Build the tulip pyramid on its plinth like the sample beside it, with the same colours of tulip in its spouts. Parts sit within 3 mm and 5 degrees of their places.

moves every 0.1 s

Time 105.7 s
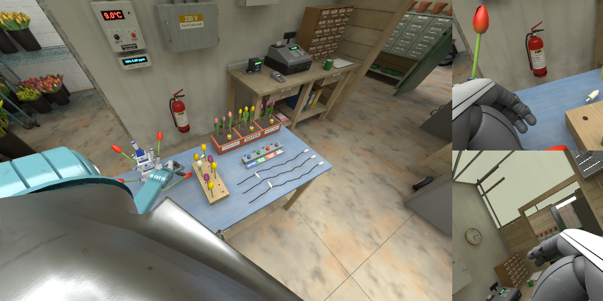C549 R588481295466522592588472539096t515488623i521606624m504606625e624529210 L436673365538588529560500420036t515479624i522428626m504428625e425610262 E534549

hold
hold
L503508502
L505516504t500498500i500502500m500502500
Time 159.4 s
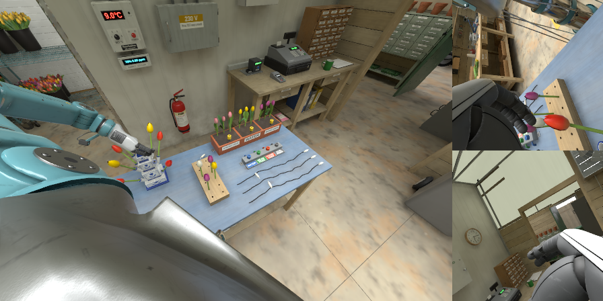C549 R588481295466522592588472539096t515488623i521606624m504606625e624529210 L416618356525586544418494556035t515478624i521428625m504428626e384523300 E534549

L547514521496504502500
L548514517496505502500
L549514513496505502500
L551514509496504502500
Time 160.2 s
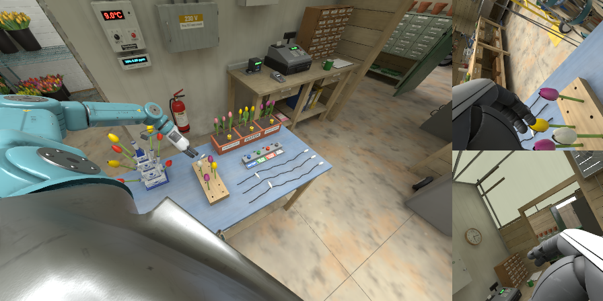C549 R588481295466522592588472539096t515488623i521606624m504606625e624529210 L456630362524592531426497567035t515478624i521428625m504428626e394550315 E534549

L551513495496505502500
L549513495496504502500e529527517
L545513495496503502500
L533512496497503501500
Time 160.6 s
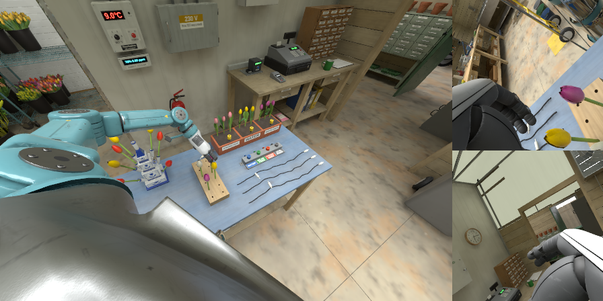C549 R588481295466522592588472539096t515488623i521606624m504606625e624529210 L477636360523594523430499571035t515478624i521428625m504428626e406563322 E534549

L521510497498502501500
L509506499
hold
hold
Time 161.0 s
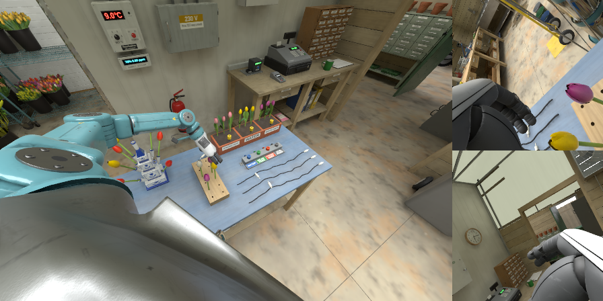C549 R588481295466522592588472539096t515488623i521606624m504606625e624529210 L482639359522595521431500573035t515478624i521428625m504428626e410566324 E534549

hold
L500509499
L499519499t500497500i500503500m500503500
L499524499t500496500i500502500m500502500
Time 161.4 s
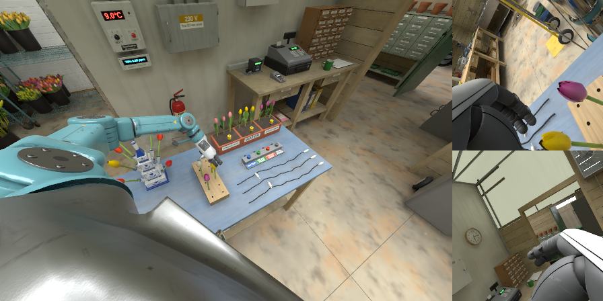C549 R588481295466522592588472539096t515488623i521606624m504606625e624529210 L482643359522595521431500573035t515478624i521428625m504428626e411568324 E534549

L500523500t500496499m500502499
L500521500t500498500i500501500m500501500
L500517500t501500500
L500510500t500501500
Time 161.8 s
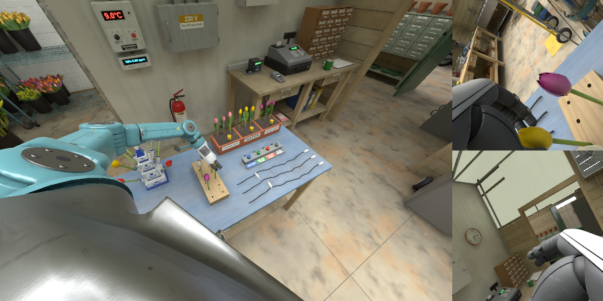C549 R588481295466522592588472539096t515488623i521606624m504606625e624529210 L482652359523595521431500573029t515475624i521431625m504431625e415573323 E534549

hold
hold
Lt500498500i500503500m500503500
Lt500496500i500505500m500506500
hold
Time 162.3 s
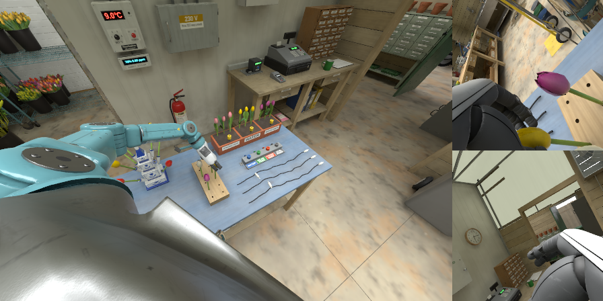C549 R588481295466522592588472539096t515488623i521606624m504606625e624529210 L482652359523595521431500573024t515473624i521434625m504434626e415573323 E534549

Lt500496500i500505500m500506500
Lt500501500i500501500m500501500
Lt500497499i500502499m500501499
L500499500
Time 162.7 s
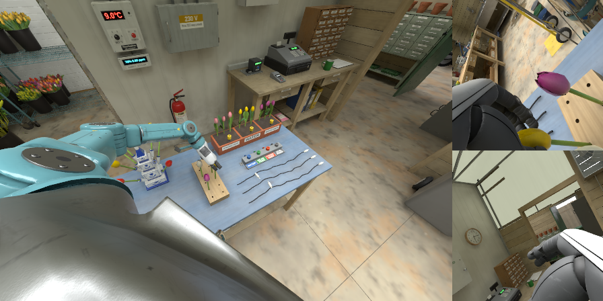C549 R588481295466522592588472539096t515488623i521606624m504606625e624529210 L482652359523595521431500573022t515473624i522436625m504436626e415573323 E534549

L500492500t500495499i500502499m500502499
L500484500
L499478500
L500477500
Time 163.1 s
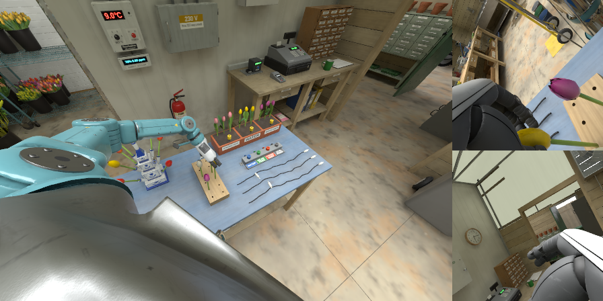C549 R588481295466522592588472539096t515488623i521606624m504606625e624529210 L482645359522595522431500572021t515472624i522436625m504436625e412570323 E534549

L500480500
L500485500
L500492500
hold
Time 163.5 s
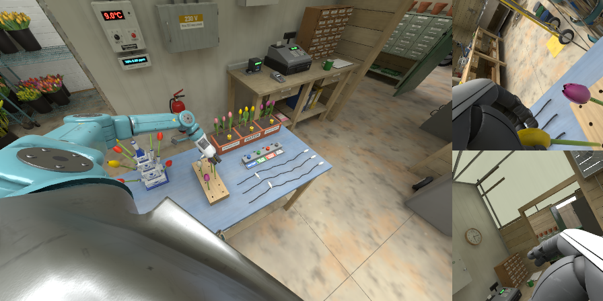C549 R588481295466522592588472539096t515488623i521606624m504606625e624529210 L482640359522595521431500573021t515472624i522436625m504437625e410567324 E534549

hold
L500488500
L500475500500501500500
L500465501500502501500
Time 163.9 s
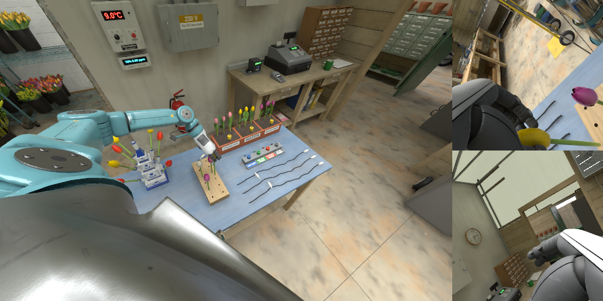C549 R588481295466522592588472539096t515488623i521606624m504606625e624529210 L482633359522595521432500573021t515472624i522436625m504437625e409564324 E534549

L500459500500504502500
L501452500500505503500
L499448501500506504500
L491448506500508505500
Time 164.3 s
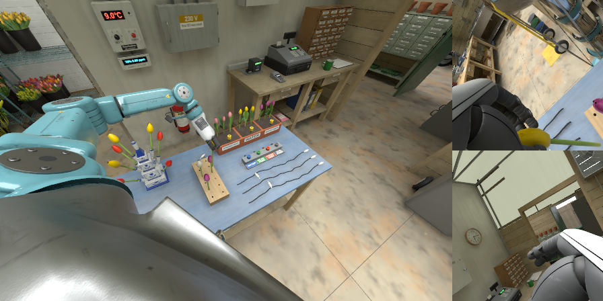C549 R588481295466522592588472539096t515488623i521606624m504606625e624529210 L481612359519596520438496578020t515472624i522436625m504437625e407557325 E534549

L482454511500510506500
L469469518500511507500
L458485522500512508500
L452496522500512508500
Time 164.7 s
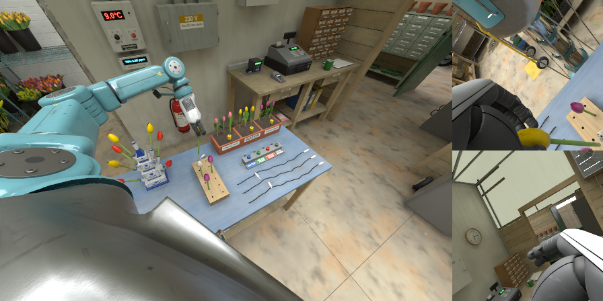C549 R588481295466522592588472539096t515488623i521606624m504606625e624529210 L466601367513598518453490588020t515472624i522436625m504437625e408552327 E534549

L449501517500513509500
L447503506501513509500
L447505494501513509500
L449505482501513509500
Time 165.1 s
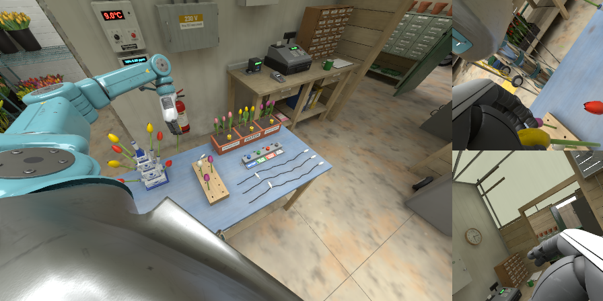C549 R588481295466522592588472539096t515488623i521606624m504606625e624529210 L444602367504598517472485595020t515472624i522436625m504437625e405549325 E534549

L452504474500512508500
L456504472500511507500
L462507475500510507500
L473511485500507505500
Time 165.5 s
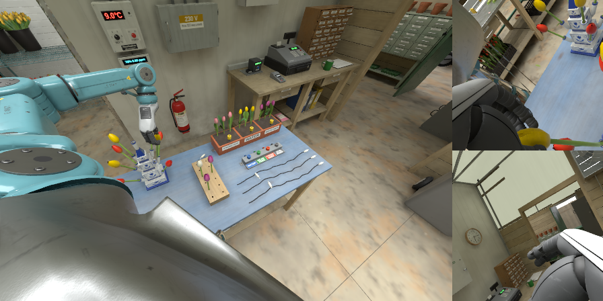C549 R588481295466522592588472539096t515488623i521606624m504606625e624529210 L426604357496598518489482598020t515472624i522436625m504437625e393542316 E534549

L485514494500504503500
L494510499
hold
hold
L500500500
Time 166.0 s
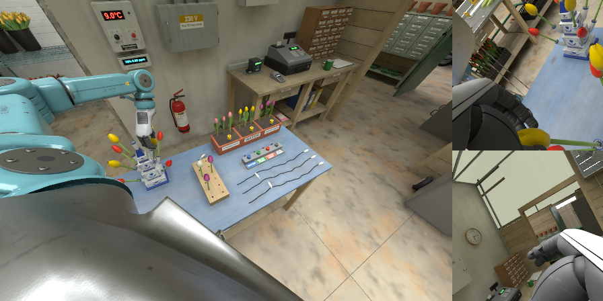C549 R588481295466522592588472539096t515488623i521606624m504606625e624529210 L423608356495598518491482598020t515472624i522436625m504437625e392541314 E534549

hold
L499502501498500498500
L499503501497499497500
L498505501
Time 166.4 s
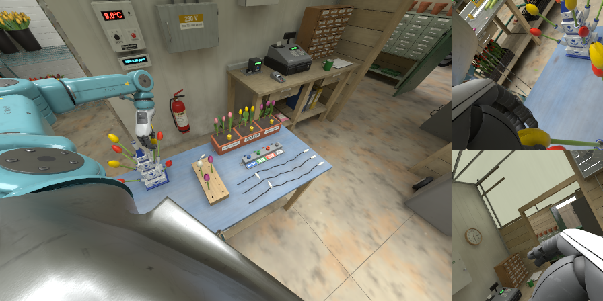C549 R588481295466522592588472539096t515488623i521606624m504606625e624529210 L423608356497599515490485598020t515472624i522436625m504437625e392542315 E534549

L497507501499500499500
L497508501
L497508500
L498505500
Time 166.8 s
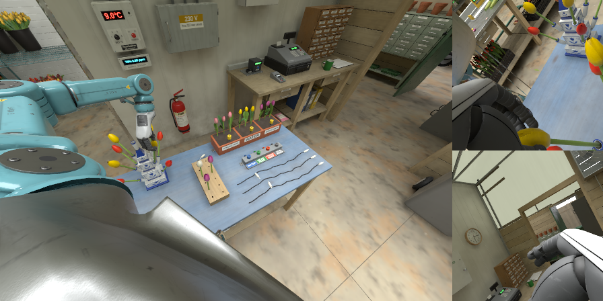C549 R588481295466522592588472539096t515488623i521606624m504606625e624529210 L422611356498599515490485598020t515472624i522436625m504437625e393543315 E534549

hold
hold
L498505501
L496510501
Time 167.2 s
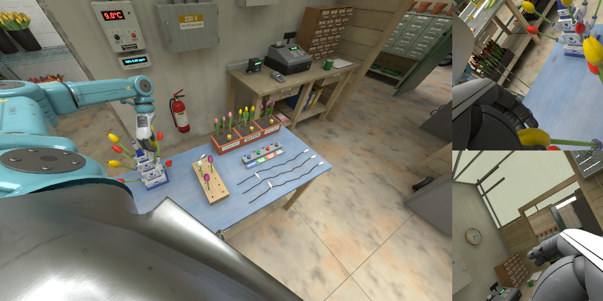C549 R588481295466522592588472539096t515488623i521606624m504606625e624529210 L421613357498599515490485598020t515472624i522436625m504437625e393543315 E534549

L495513502
L495512502
L496512501
L496511501
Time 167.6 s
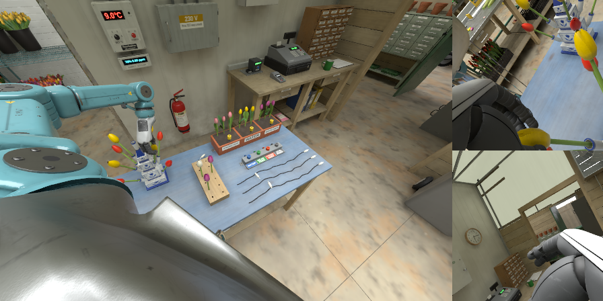C549 R588481295466522592588472539096t515488623i521606624m504606625e624529210 L419619357498599514490485598020t515472624i522436625m504437625e393545316 E534549

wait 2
Lt500499500i500501500m500501500
Lt500501500i500499500m500499500
Lt500502500i500498500m500498500
L500501500t500502500i500497500m500497500
Lt500503500i500497500m500497500
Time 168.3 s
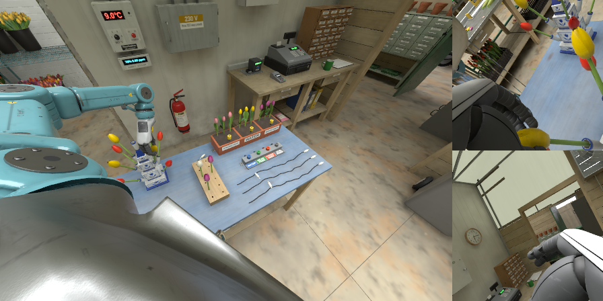C549 R588481295466522592588472539096t515488623i521606624m504606625e624529210 L419619357498599515490485598023t515473624i522435625m504435625e394545316 E534549

L500500500500500499500t500502500m500497500
Li500498500m500497500
hold
hold
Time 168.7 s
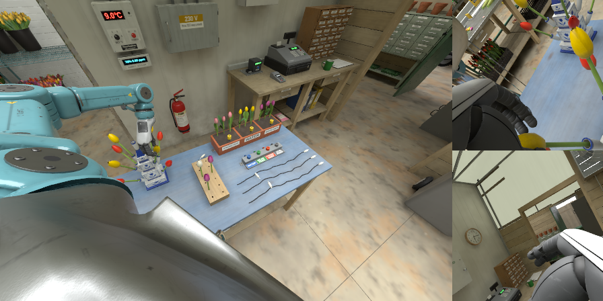C549 R588481295466522592588472539096t515488623i521606624m504606625e624529210 L419620357499599515490485598028t515475624i522432625m504432625e394545316 E534549

hold
L504490499t500503500i499497500m500497500
L508479498
L510475498500498498500t500503500i500497500m500497500
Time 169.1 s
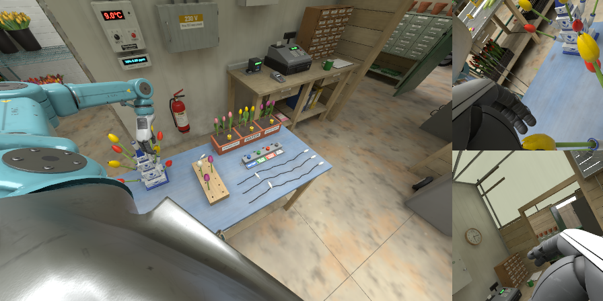C549 R588481295466522592588472539096t515488623i521606624m504606625e624529210 L421614357499599515490485598033t515477624i521429625m504429625e393544315 E534549

L514480500499496496500
L524499503499493494500
L537520505499491491500
L542531505498490490500
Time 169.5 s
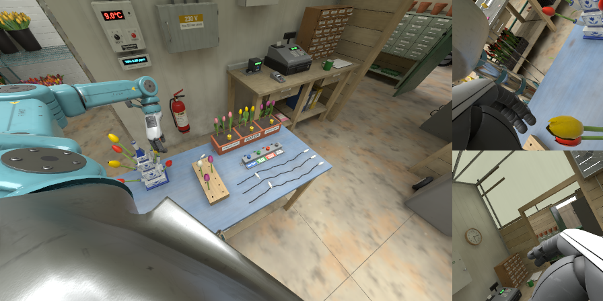C549 R588481295466522592588472539096t515488623i521606624m504606625e624529210 L431614358506599514479488597035t515478624i521428625m504428625e395546317 E534549

L543532505498489490500
L543532505499489490500
L543531505499490490500
L541530505499490491500e518519510
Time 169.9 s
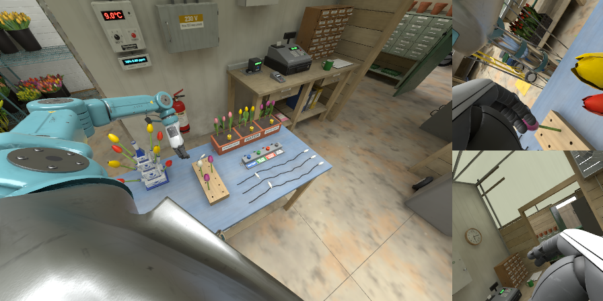C549 R588481295466522592588472539096t515488623i521606624m504606625e624529210 L450628360518597513463494593035t515478624i521428625m504428625e402555322 E534549

L538528505499491491500
L528523504500493493500
L517517502500495495500
L507509501
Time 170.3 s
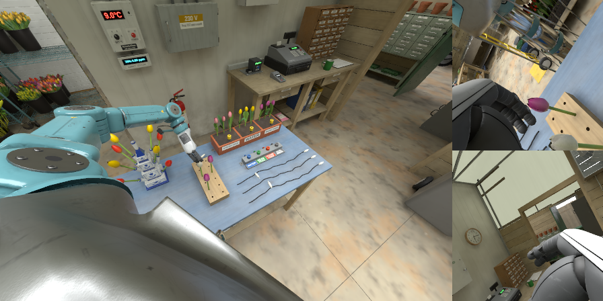C549 R588480295466522592588472539096t515488623i521606624m504606625e624529210 L463638362527595515453500588035t515478624i521428625m504428625e408562324 E534549

hold
L500500500
hold
L500501500
L500509500
L500519501t500497500i500501500m500503500
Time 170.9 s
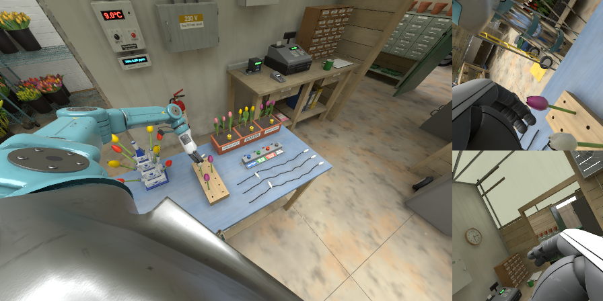C549 R588481295466522592588472539096t515488623i521606624m504606625e624529210 L463640362527595515453500588035t515478624i521428625m504428625e409563325 E534549

L500523501t501498500i499500500m500501500
L500523500t501497500i500501500m500501500
L500520500i500503500m500502500
L500517500t500498500i500501500
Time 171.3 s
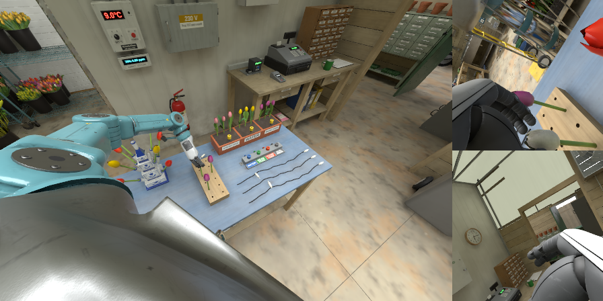C549 R588481295466522592588472539096t515488623i521606624m504606625e624529210 L463648362527595515453500588032t515476624i521429625m504429625e413568325 E534549

L500510500t500500501
Lt500499500i500500501
Lt500498500i500501500m500501500
L500500500m500503500
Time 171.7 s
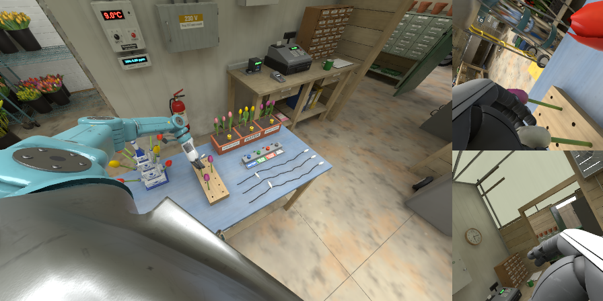C549 R588481295466522592588472539096t515488623i521606624m504606625e624529210 L463652362527595515453500588029t515474624i521430626m504431625e415570325 E534549

Lt500496500i500506500m500505500
Lt500496500i500504500m500505500
Li500504500m500505500
Lt500501500i500499500m500506500
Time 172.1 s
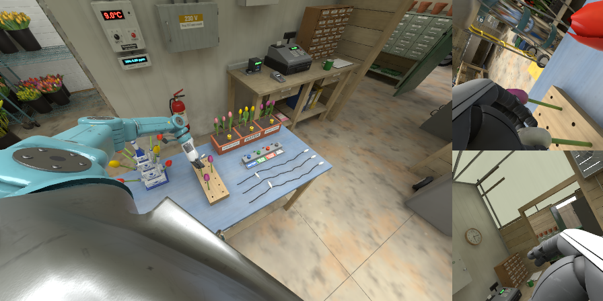C549 R588481295466522592588472539096t515488623i521606624m504606625e624529210 L463652362527595515453500588023t515472625i521433626m504436626e415570325 E534549

Lt500497499i500503499m500501499
L500499500t500496499
L500492500t500494499i500504499
L500484500
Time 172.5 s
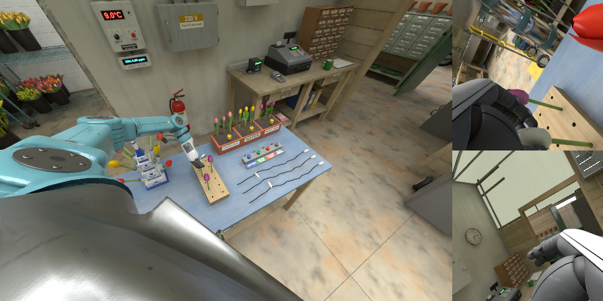C549 R588481295466522592588472539096t515488623i521606624m504606625e624529210 L463651362527595515453500588021t515472624i521435625m504436625e414569325 E534549

L500478500
L500477500
L500480500
L500485500
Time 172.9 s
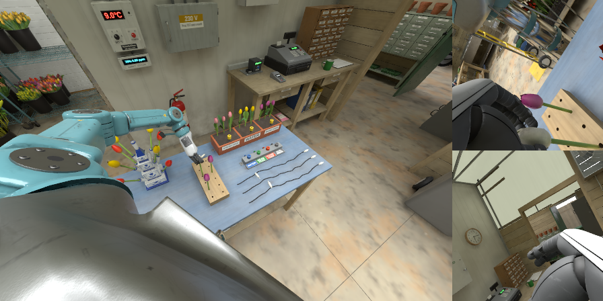C549 R588481295466522592588472539096t515488623i521606624m504606625e624529210 L463643362527595515452500588021t515471624i521435625m504436625e410564325 E534549

L500492500500500500500
L500497500
hold
hold
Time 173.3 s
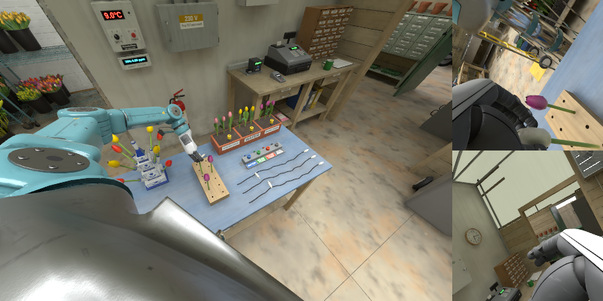C549 R588481295466522592588472539096t515488623i521606624m504606625e624529210 L463639362527595515453499588020t515471624i521435625m504436625e409563325 E534549

L493491504500498500500
L485480509500495500500
L475471514500493500500
L468466518499491500500
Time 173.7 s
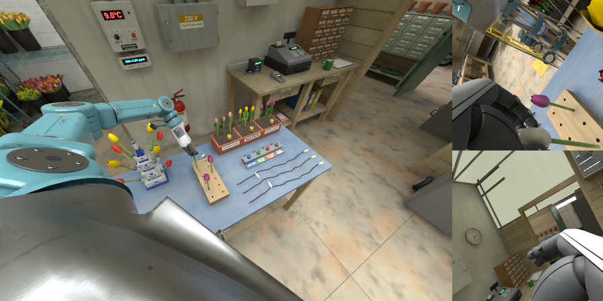C549 R588481295466522592588472539096t515488623i521606624m504606625e624529210 L455630367526595517446499584020t515471624i521435625m504436625e405559323 E534549

L464464520499490500500
L463464520500489500500
L463463517500489500500
L463462514499489500500
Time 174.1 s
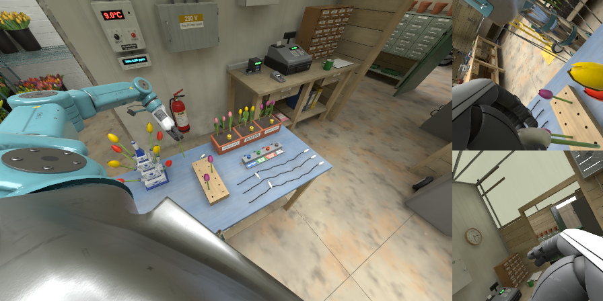C549 R588481295466522592588472539096t515488623i521606624m504606625e624529210 L441616374523595520434500576020t515471624i521435625m504436625e399551321 E534549

L462462510499489500500
L461462506500489500500
L461461500500489500500
L461461495499489501500
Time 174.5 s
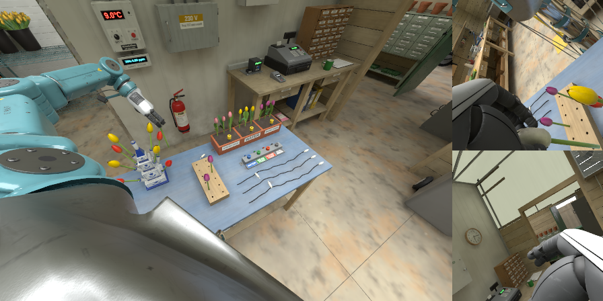C549 R588481295466522592588472539096t515488623i521606624m504606625e624529210 L423598376519595523422501562020t515471624i521435625m504436625e393542315 E534549

L461462490499489501500
L461463486500490500500
L462464484500490500500
L463464483499490500500
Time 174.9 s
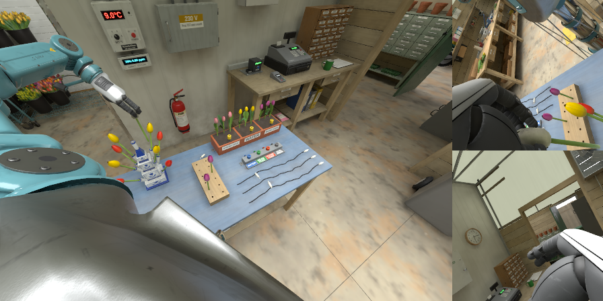C549 R588481295466522592588472539096t515488623i521606624m504606625e624529210 L408583371515595526414500551020t515471624i521435625m504436625e386531305 E534549

L465468484499490500500
L469475486499491500500e492489482
L480492491500494500500
L491506496500496500500
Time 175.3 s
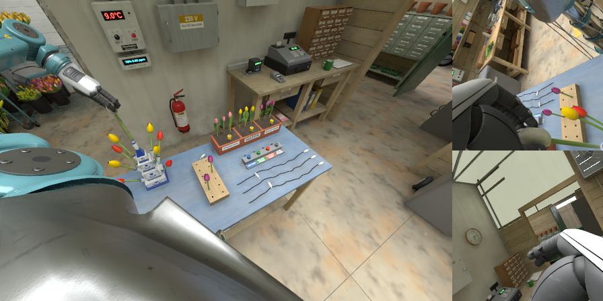C549 R588481295466522592588472539096t515488623i521606624m504606625e624529210 L395574365512596527408501539020t515471624i521435625m504436625e382526298 E534549

L498508499
hold
L500501500
hold
L500501500
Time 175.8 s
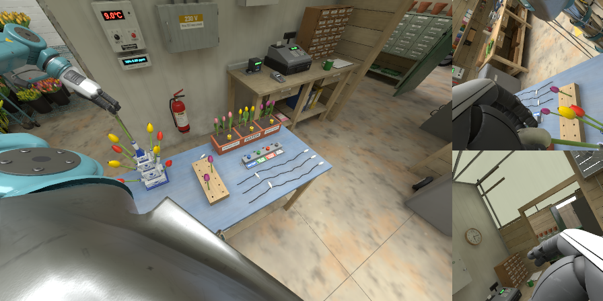C549 R588481295466522592588472539096t515488623i521606624m504606625e624529210 L395576365512596527407501538020t515471624i521435625m504436625e382526297 E534549

L500504500
L499508500
L499510500501500499500
L500510500
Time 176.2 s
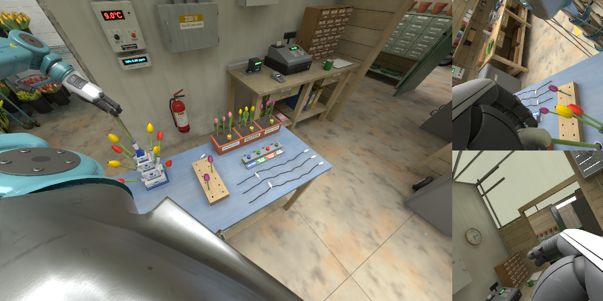C549 R588481295466522592588472539096t515488623i521606624m504606625e624529210 L394579365513595527408501538020t515471624i521435625m504436625e382526297 E534549

L500506500
hold
hold
L500505500
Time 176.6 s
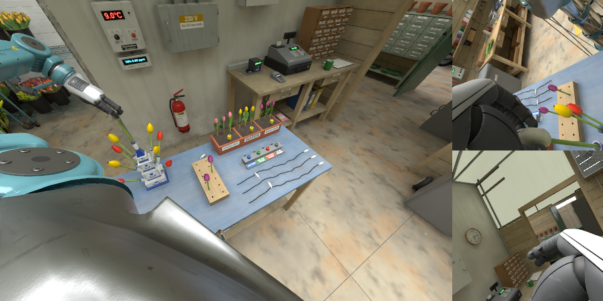C549 R588481295466522592588472539096t515488623i521606624m504606625e624529210 L394580365513595527408501538020t515471624i521435625m504436625e382527297 E534549

L500511500
L500513500
L500513500
L500512500
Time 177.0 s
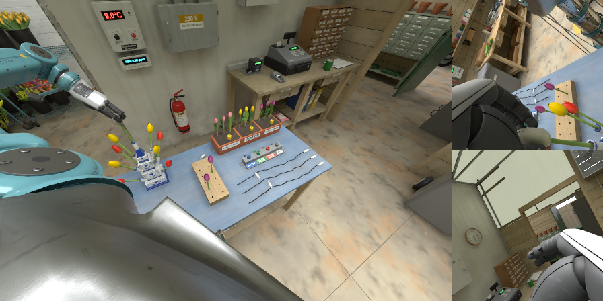C549 R588481295466522592588472539096t515488623i521606624m504606625e624529210 L394586365513595527407501538020t515471624i521435625m504436625e382528298 E534549

L500511500
L499507500
Lt500498499i500502500
Lt500499500i500501500
Lt500501500i500499500m500499500
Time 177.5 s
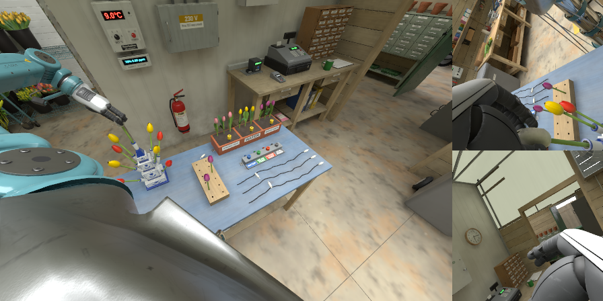C549 R588481295466522592588472539096t515488623i521606624m504606625e624529210 L394589365513595527407501538020t515471624i521435625m504436625e382528298 E534549

Lt500501500i500498500m500498500
Lt500502500i500498500m500497500
Lt500503500i500497500m500497500
hold
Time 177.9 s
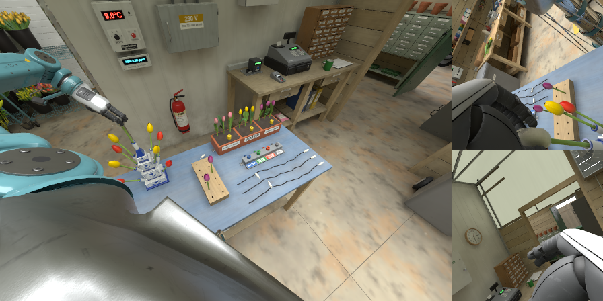C549 R588481295466522592588472539096t515488623i521606624m504606625e624529210 L394588365513595527408501538025t515473624i521433625m504434625e382528298 E534549

Lt500502500m500497500
hold
Lt500501500
hold
